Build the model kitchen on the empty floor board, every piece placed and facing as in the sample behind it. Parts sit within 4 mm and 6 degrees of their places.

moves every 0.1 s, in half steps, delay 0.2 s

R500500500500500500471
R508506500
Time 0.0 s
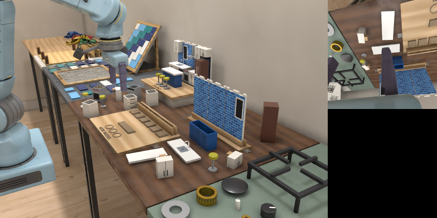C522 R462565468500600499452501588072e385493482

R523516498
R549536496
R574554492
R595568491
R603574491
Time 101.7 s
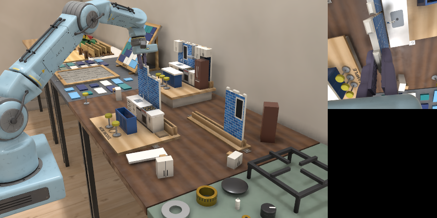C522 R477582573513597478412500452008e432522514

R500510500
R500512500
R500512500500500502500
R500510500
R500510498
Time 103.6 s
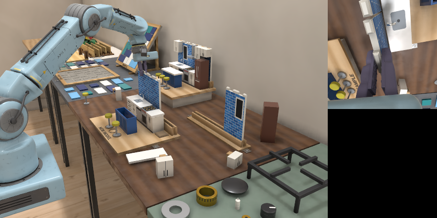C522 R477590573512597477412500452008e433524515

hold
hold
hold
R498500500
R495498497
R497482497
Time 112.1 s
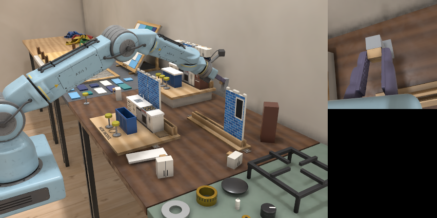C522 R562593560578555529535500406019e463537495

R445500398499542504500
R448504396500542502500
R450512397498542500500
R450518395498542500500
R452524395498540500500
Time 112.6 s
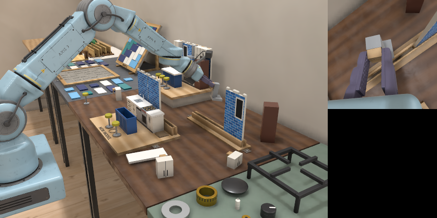C522 R547590533580559499499500400019e447517496

R456526398499540498500
R457534400497540495500
R457540400495542495500e500504508
R459546401495540495500
R462552406493540494500
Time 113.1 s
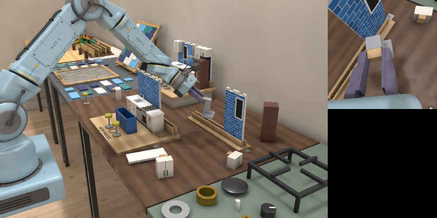C522 R534596505576557469462500407019e440512497

R465558417494538492500
R469562428494534492500
R475562442491528494500
R485554463493520494500
R491540479495514495500
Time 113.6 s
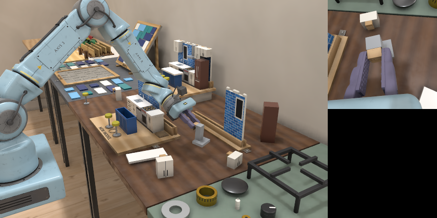C522 R524610480563551441432500427019e444519501

R495526488497508497500
R497512495498504500500
hold
R500502500
hold
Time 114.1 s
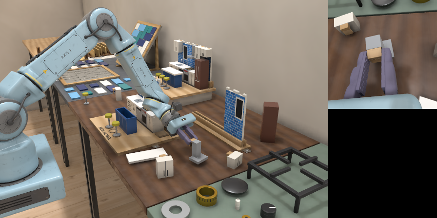C522 R522620474557546432424500435019e448528506

hold
R500502500
R500508500
R500512500
R500512500
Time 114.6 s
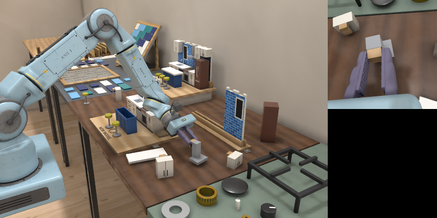C522 R522620474557546432424500435019e448528506

R500510500
R500510500
R500510500
R500500500
hold
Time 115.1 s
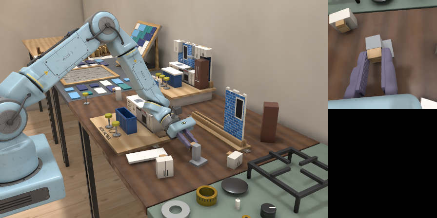C522 R522623474557545432424500435019e449531507

hold
hold
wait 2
R500500500500500500510
hold
hold
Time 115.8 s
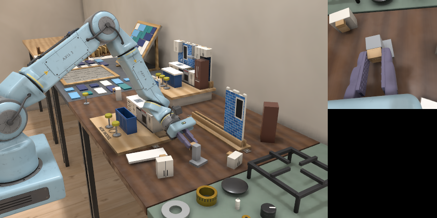C522 R522623474557546432424500435019e449530507

hold
hold
R496498499
R494496499
R488490507
R481486518500502500500
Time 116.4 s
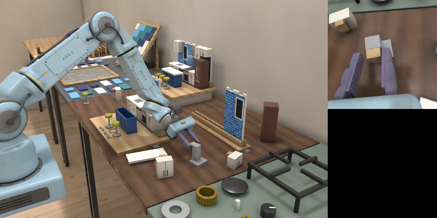C522 R521623474557546432424500435030e449530507

R480480515503508503500
R483476504510518509500
R475460492521536514500
R466444487532552518517
R460432486543562517500
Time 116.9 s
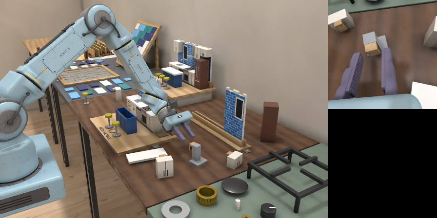C522 R516618476548552429417500444030e447525505

R460426486548568514500
R468422490551572509500
R480424497552572505500
R505432503550570498500
R527440509550572490500
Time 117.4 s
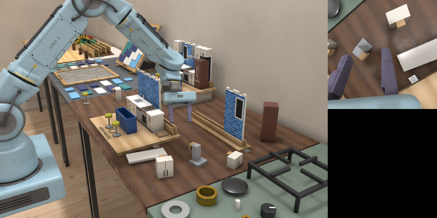C522 R507599473501583444400501500047e447507481

R539472510548570483500
R545506509545570478500
R541546508534560478500
R533574506526548480500
R522596503516530485500
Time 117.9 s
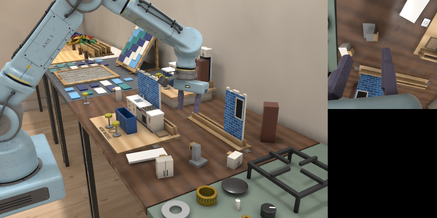C522 R515591475492599489420500560047e449501465

R511604499506514493500
R502586500
R500556500500500498500
R498526500
hold
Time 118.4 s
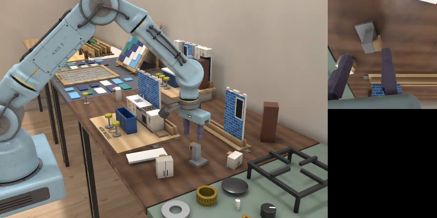C522 R519614476500600500433500574047e458509464

hold
hold
R509506504500502500500
R516512508
R515528508500502500500
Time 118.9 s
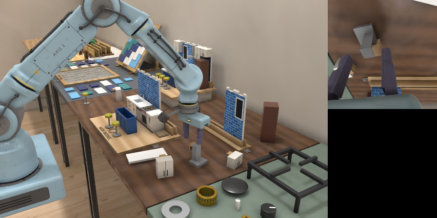C522 R519616476500600500433500574047e459511464

R509540504
R503540503
R502532500
R500516498
R503504497500500500482
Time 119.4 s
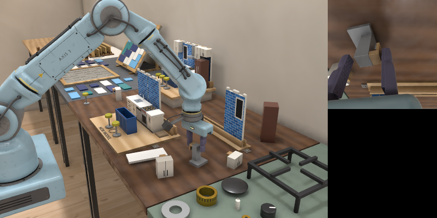C522 R522625477500600500434500575047e464517466

R503500497
hold
hold
R500498500500500500492
R497488505500504500500
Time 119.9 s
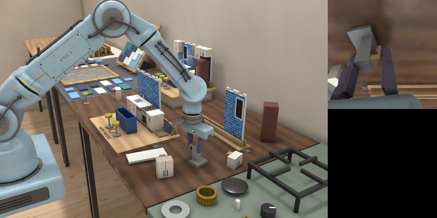C522 R522626477500600500434500575033e465518466

R492476515500512500500
R481462536498532500504
R466450560498554500500
R455436581500570500500
R450430591500578500500
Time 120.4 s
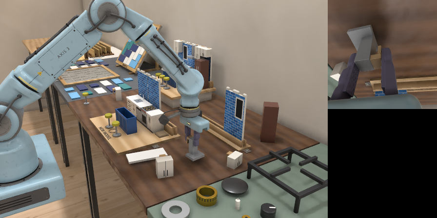C522 R519620482500600500448500585033e461515469

R449426596500584502500
R447426596500584502500
R449428594500584500500
R449428594500584500500
R449428594500584500500
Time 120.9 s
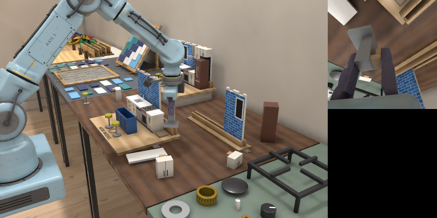C522 R505600507500600500521500598033e442505486

R450430593500582500500
R456438586500572500500
R467450580500560502500
R489470578501538502500
R508490574502516500500
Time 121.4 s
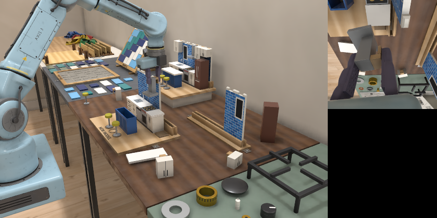C522 R492582532501600499581500559033e424503499

R512510552500506500500
R507520529
R503514511
hold
hold
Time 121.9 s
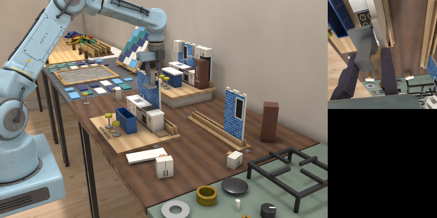C522 R493582546500600499588500547033e424510507

hold
R502502500
R506506501500500498500
R508508502
R506508501
R504510501
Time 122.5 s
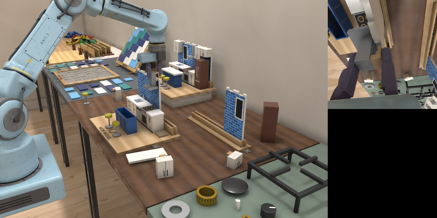C522 R494583546501600500588499548033e425511508

R502512500
R502512500
R500512500
R500512500
R500510500
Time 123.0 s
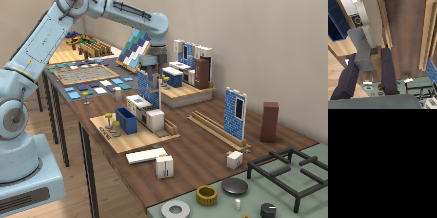C522 R495586547501600500588499548033e426512509

R500510500
R502510500
R502510500500498502500
R504510501
R505508503499500504500
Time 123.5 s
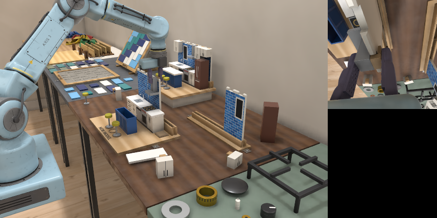C522 R495589547501600500588500548033e426513510

R505506503497500505500
hold
R500500500500500500500
hold
hold
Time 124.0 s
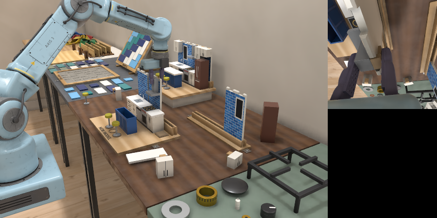C522 R496590547498600498587503548033e429516510

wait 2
R500502500
R500502500500500500510
R498502500500500500504
hold
R500500500
hold
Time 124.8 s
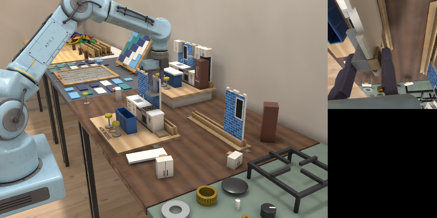C522 R496590547498600498588502548037e428515510

R500500500500500498500
R496500499
R496500499503500497500
R498500500
R499500498501500496500
R499500498501500496505
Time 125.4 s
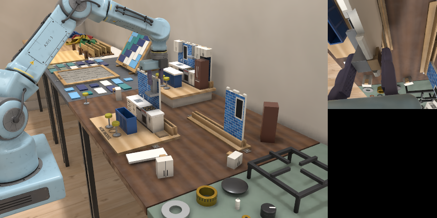C522 R495590547500600500588500548037e427514510

R498494500
R500484500
R502472500
R501464502
R494450515503500503500
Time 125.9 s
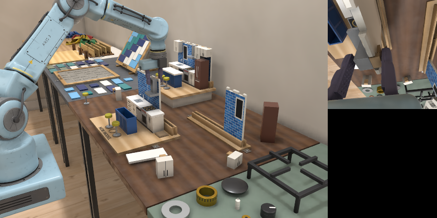C522 R495589547502600500588498548042e426513509

R482440532507500506500
R466454562515500508500
R449480594522500512484
R445500606521500514500
R448504600521500514500
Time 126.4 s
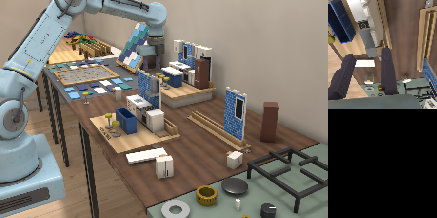C522 R491576554498600507588498548042e425510508

R461510573516500510500
R476516546511500507500
R489516520
R497508505
hold
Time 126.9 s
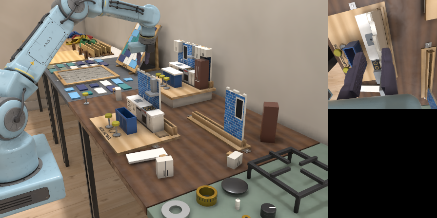C522 R480578576488597522588500548026e424515513

hold
R501522494
R503546488
R501556494
R497550503
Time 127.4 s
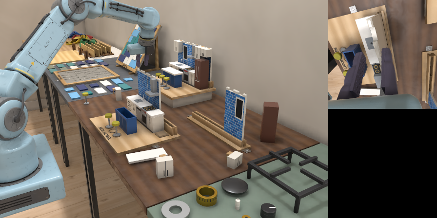C522 R479580576488597523588500548026e424516513

R493530502
R492510498
R495498497
hold
hold
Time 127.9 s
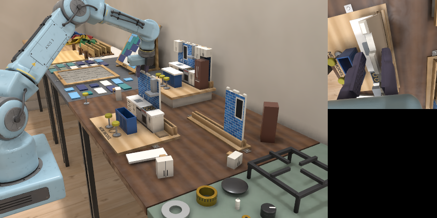C522 R478590576488597523588500548026e424517515

R500500500500500500480
hold
hold
hold
hold
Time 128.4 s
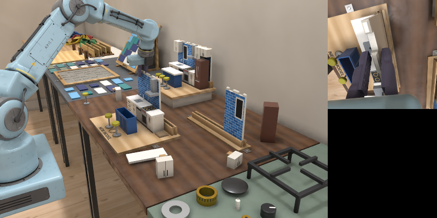C522 R478590576488597523588500548011e424517515

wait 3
R500488498
R499476498
R498462500
R500456502
R500454500
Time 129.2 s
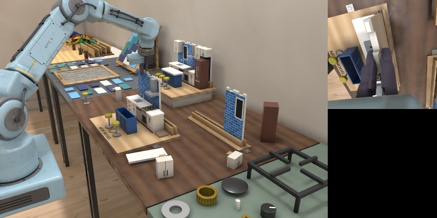C522 R478588575488597523588500548008e424516514

R500450500
R500426502
R500394502
R500376500
R500370500
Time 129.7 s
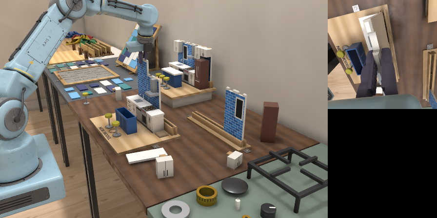C522 R478573576488597523588500548008e423513511

R500386502
R500400502
R500436500
R503468495
R514472477
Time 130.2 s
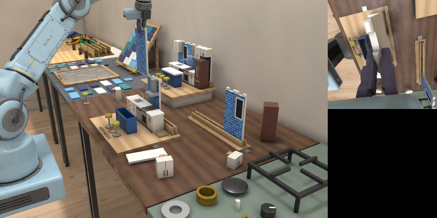C522 R478541576488597523588500547008e428513508

R527466451
R541456426
R552448408
R559460397
R557486395
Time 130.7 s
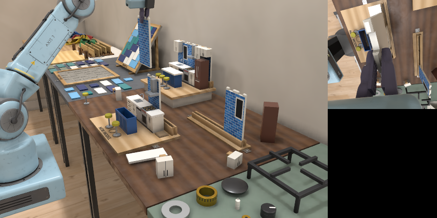C522 R483532566488597523588500547008e432511503

R555514396
R556532399
R548536415502500500500e502482468
R534528440e503490480
R517524467
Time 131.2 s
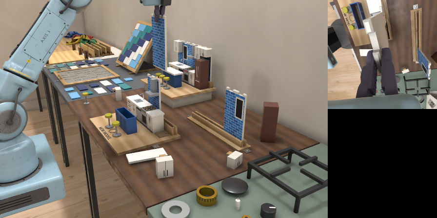C522 R498530538488597523588500548008e435502489

R507528487
R500556498
R500588500
R500612500
R500624500
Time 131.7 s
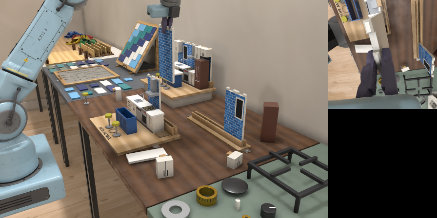C522 R503543529488596524588499548008e434500487

R498626500
R498614500
R500584500
R500554500
R500522498
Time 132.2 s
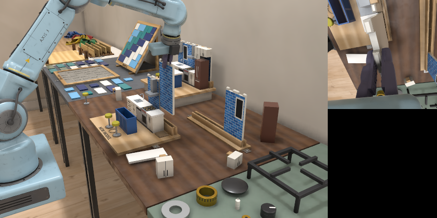C522 R503572529488596524588499548008e435503491

hold
hold
hold
R498500500
R496504501498500500500
R496506501
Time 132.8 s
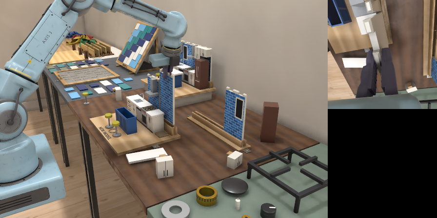C522 R503579529488596524588499548008e436505492

R496510501
R498510500
R500510500
R500510500
R500512500
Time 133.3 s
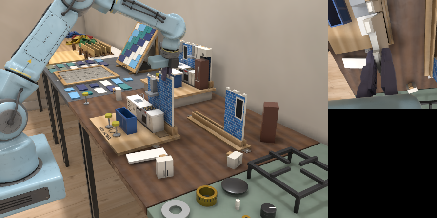C522 R502582529488597523588500548008e436505493

R500512500
R500510500
R500510500500500502500
R500510500
R500512498
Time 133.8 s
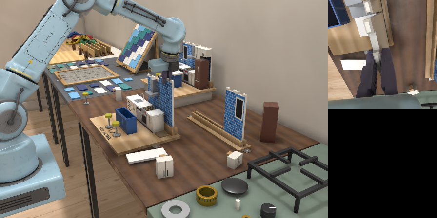C522 R502585529488597523588500548008e436506494

R499510498
R498510500
R500512500
R500512500498500501500
R500510500
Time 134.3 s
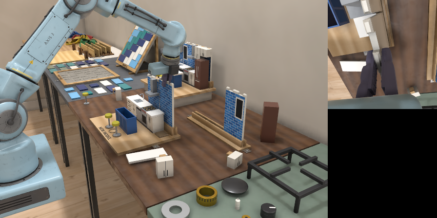C522 R502588529487597523588500548008e437507494

R500510500
R498508500
hold
R500500500
hold
